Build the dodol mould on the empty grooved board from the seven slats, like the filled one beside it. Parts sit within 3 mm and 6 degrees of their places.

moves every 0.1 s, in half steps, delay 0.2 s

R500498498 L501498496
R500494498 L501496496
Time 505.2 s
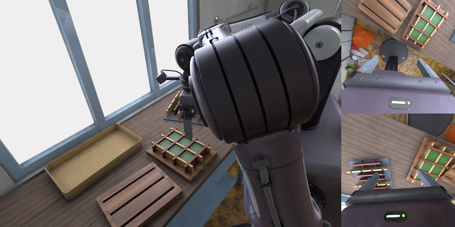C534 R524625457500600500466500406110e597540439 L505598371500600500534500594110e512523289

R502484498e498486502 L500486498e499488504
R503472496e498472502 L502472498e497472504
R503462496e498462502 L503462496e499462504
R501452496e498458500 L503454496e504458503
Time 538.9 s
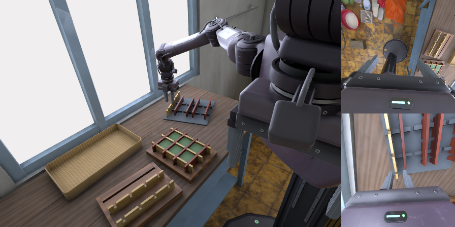C534 R482655506500600500592500462027e541556470 L525560289500600499425500566110e585497242

R510504536
hold
R504498503
hold
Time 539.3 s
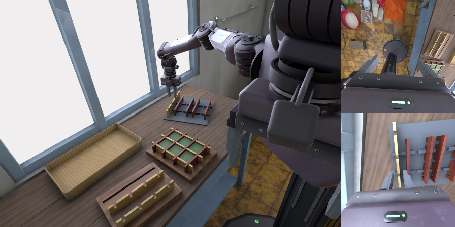C534 R486656521500600500594500466027e532558468 L525560289500600499425500566110e586497242

hold
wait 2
R503498496
R503498494
hold
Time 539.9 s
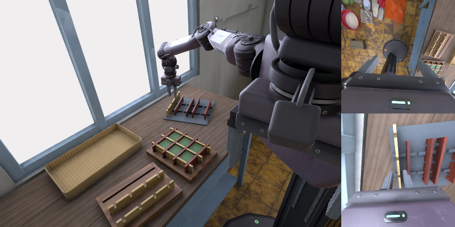C534 R486656521500600500594500466027e532558468 L525560289500600499425500566110e585497242

hold
hold
R502520498
R504542499
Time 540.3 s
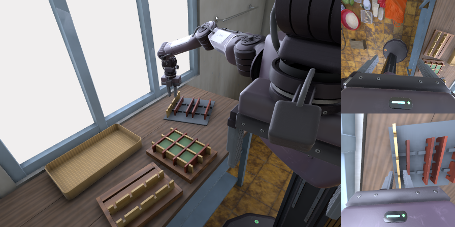C534 R486656521500600500594500466027e532558468 L525560289500600499425500566110e586497242

R502548498
R502544498
R502530498
R504514499
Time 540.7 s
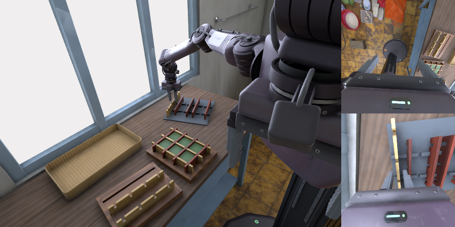C534 R486665521500600500594500466027e529560467 L525560289500600499425500566110e585497242

R504504499
hold
hold
R502498498500500500473
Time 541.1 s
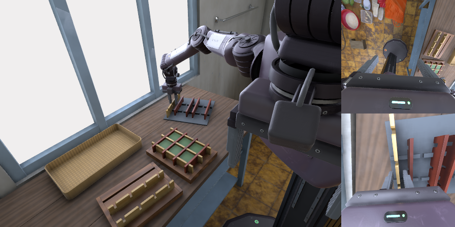C534 R486669521500600500594500466027e527561467 L525560289500600499425500566110e586497242

hold
R502496498
hold
hold
hold
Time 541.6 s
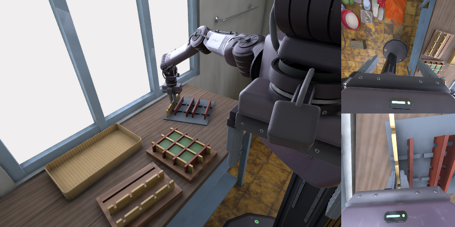C534 R486669521500600500594500466008e527561467 L525560289500600499425500566110e585497242

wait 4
R502496498
hold
hold
R502476500
R500452498
R498428488
R495414471
